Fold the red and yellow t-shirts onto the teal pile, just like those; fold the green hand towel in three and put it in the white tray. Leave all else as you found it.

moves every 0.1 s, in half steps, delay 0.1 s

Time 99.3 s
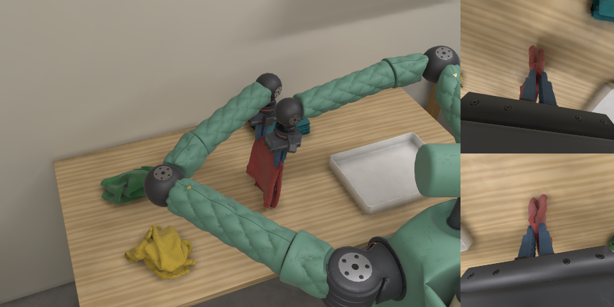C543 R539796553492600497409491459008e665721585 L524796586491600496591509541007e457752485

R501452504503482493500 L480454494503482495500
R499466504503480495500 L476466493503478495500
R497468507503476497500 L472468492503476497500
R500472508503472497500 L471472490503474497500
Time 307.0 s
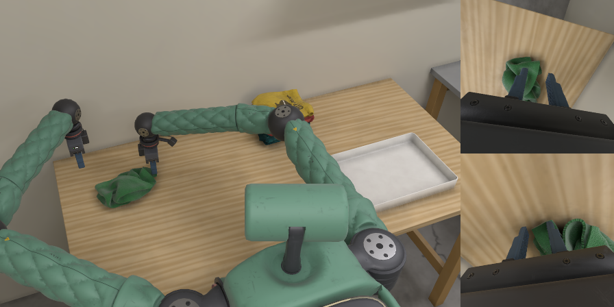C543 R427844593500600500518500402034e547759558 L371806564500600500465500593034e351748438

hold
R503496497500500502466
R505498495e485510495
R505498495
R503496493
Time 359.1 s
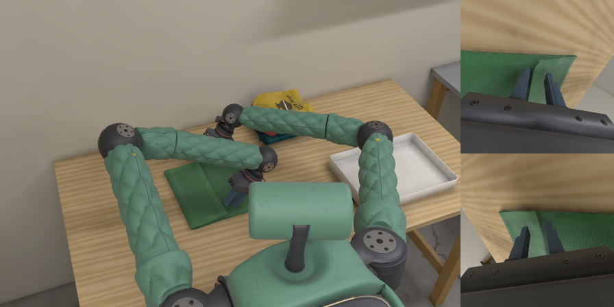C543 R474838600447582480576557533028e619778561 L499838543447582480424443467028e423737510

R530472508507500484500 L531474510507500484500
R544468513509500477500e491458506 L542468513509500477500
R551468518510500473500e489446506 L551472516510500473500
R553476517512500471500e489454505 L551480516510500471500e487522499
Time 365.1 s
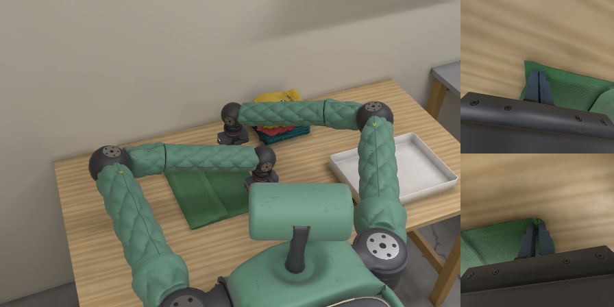C543 R502846610500600500592500538008e615759563 L526846552500600500408500461001e413756508

R495502495
hold
hold
hold
L497496497
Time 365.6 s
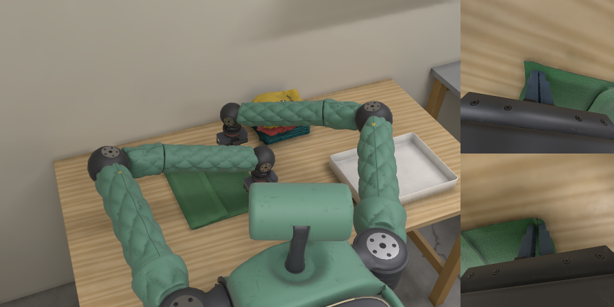C543 R501846610500600500592500538008e615760563 L526846552500600500408500461001e413756508

L497488497
L499486496
L501488496
L501492496
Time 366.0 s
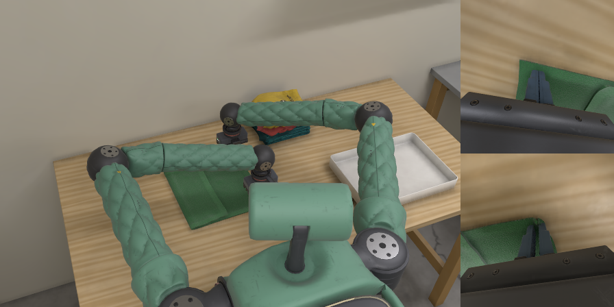C543 R501846610500600500592500538008e615759563 L526844552500600500408500461000e413755508

hold
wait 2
R500496498
hold
hold
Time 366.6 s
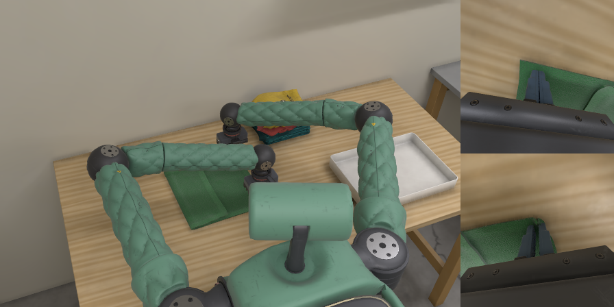C543 R501846610500600500592500538008e615759563 L526844552500600500408500461000e413755508

hold
hold
L502494498500500500540
L503492497500500500540
L502494498502500500540
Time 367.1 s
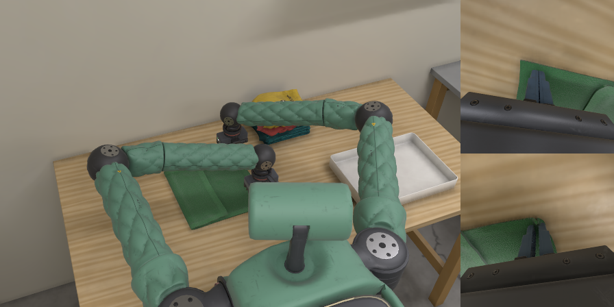C543 R501846610500600500592500538008e615759563 L526843552500600500408500461016e413754508

L499500496502500500526
L499504496
L500504498
L500504498
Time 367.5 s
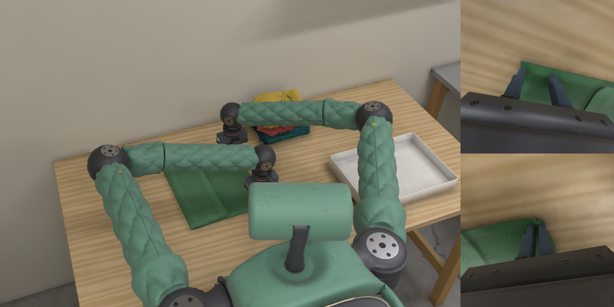C543 R501846610500600500592500538008e615759563 L526844552500600500408500461042e413755508

L500504498
hold
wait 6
L502498498
L502502498
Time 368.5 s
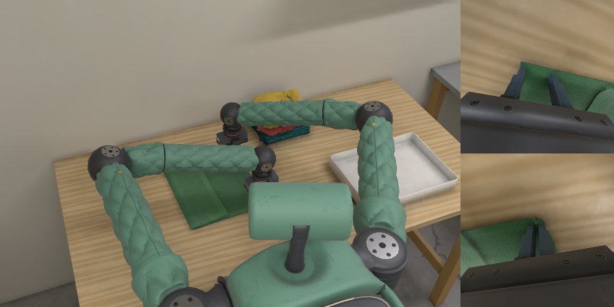C543 R501846610500600500592500538008e615759563 L526845552500600500408500461042e413756508

L500504498
L497504497
L499504496
L500504498
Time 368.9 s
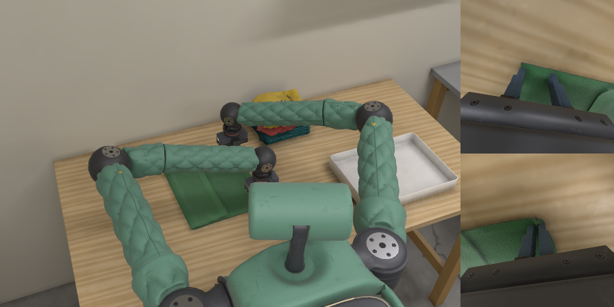C543 R501846610500600500592500538008e615759563 L527846552500600500408500461042e413756508

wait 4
L497504497500500500490
L495504497500500500490
L495504495500500500490
L495504495500500500490
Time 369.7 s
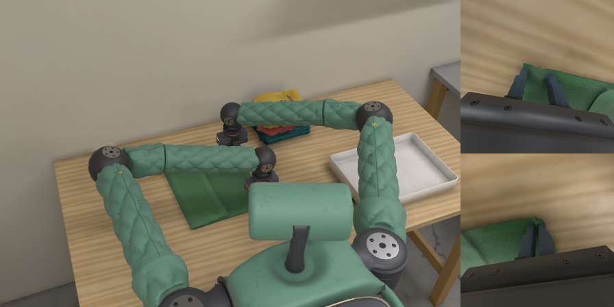C543 R501846610500600500592500538008e615759563 L526846552500600500408500461032e413756508

L493502495500500500490
L493504495500500500490
L492504493500500500490
L492504493500500500493
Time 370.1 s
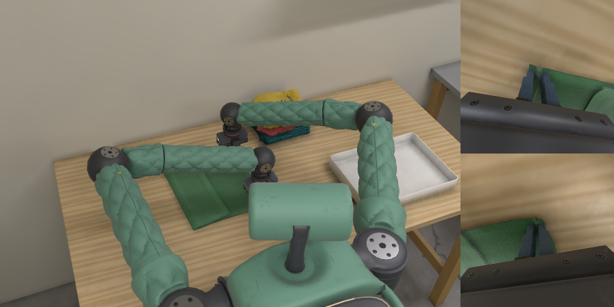C543 R501846610500600500592500538008e615759563 L525846551500600500408500461012e412756507

L493504495500500500494
L493504495
L492504493
L490504494
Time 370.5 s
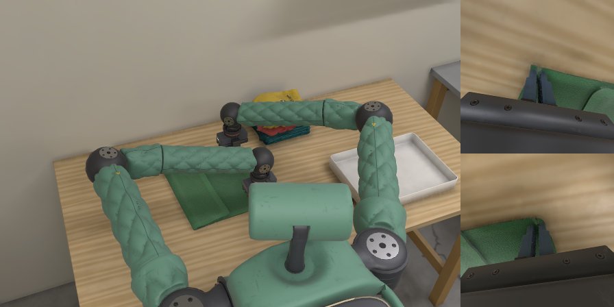C543 R501846610500600500592500538008e615759563 L524846551500600500408500462006e411756507

L490504494500500500490
hold
L495504495
hold
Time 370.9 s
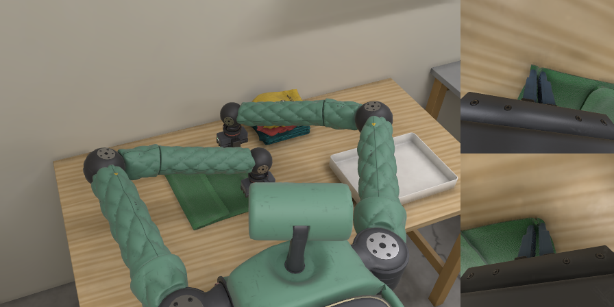C543 R501846610500600500592500538008e615759563 L523846550500600500408500462005e410756506

hold
hold
R497486497502500498500 L497492497500500498500
R497474497503500493500 L495482495501500496500
R493464495504500491500 L493472495503498493500
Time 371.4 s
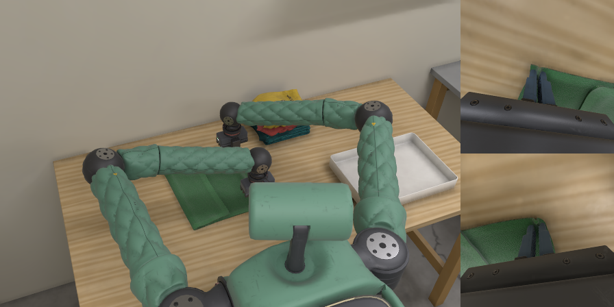C543 R501844610502600501592498538008e614758563 L523845550502600501408502462005e409756505

R490462492504500491500 L490464494504498491500
R483456489504500491500 L488460492504500489500
R479454488504500491500e454480506 L484460491504500489500
R472454486504500489500e446478506 L479458488504500489500
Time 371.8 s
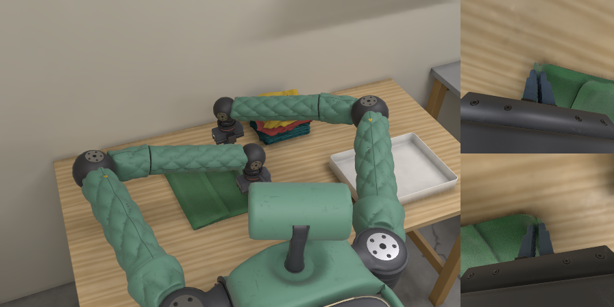C543 R498836609509600504592491538008e610752563 L520837549509600503408509461004e402754501

R466456483504500489500e442478505 L473458488504500489500
R461458480505500487500 L468460485505500487500
R454458477505500487500 L461460482505500487500e445502457
R443460476505500487500 L454464477505500487500e440504450
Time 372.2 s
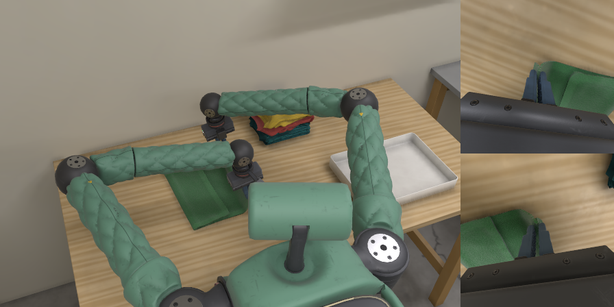C543 R490827605518598507591481537008e599746564 L514829546517598507409519462004e391753493

R439466474505500487500 L450468478505500487500e437510444
R436474471505500487500 L448476477505500487500e436518440
R450482476504500491500 L459484480504500489500
hold
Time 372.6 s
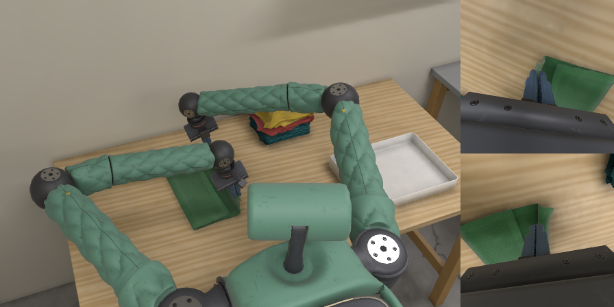C543 R477822600526596510589472537000e584741563 L503824542527596510412528463004e378753481

hold
R506498501500500500500 L506498501
R504498499 L504498499
hold
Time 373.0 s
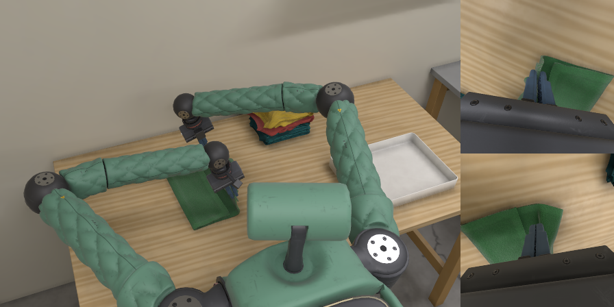C543 R477822600527596510589471537000e582741563 L503824542527596510412529463004e377754480

hold
hold
hold
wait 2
R502496498
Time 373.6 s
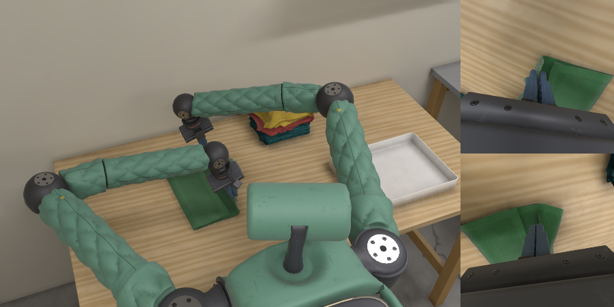C543 R477822600527596510589471537000e583741563 L503824542527596510412529463004e377754480

R504496499500500500540
R511496502498500502540 L511498502498500502500
R522498505497500507540 L520500506499500504500
R535498511498500509536 L531502510498500509500
R544498513496500511500 L537506512496500511500
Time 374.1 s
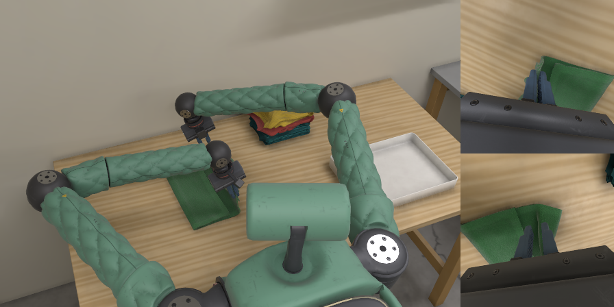C543 R480822601524597509589474537038e589742564 L505824543525596509411526463004e381753485

R544498515496500511500 L537510512496500511500
R544500515494500511500e545516500 L536514513496500511500
R542502513495500513500 L533516511497500513500
R540506514495500513500 L531520512497500513500e557500545
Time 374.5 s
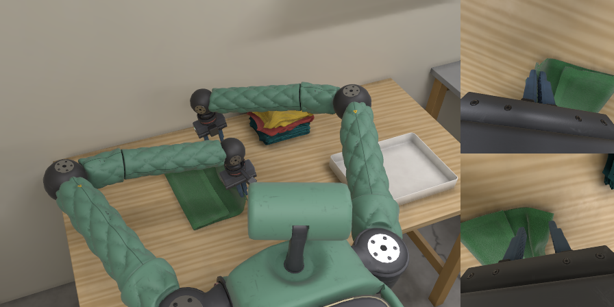C543 R489822604516599506591483538041e601744564 L513827546516598506409517462004e392752494

R540514514497500513500 L531524510496500511500e552504540
R537520512496500511500 L527528510496500511500
R533526509496500511500 L522534507496500511500
R528530508496500511500 L518536506496500511500
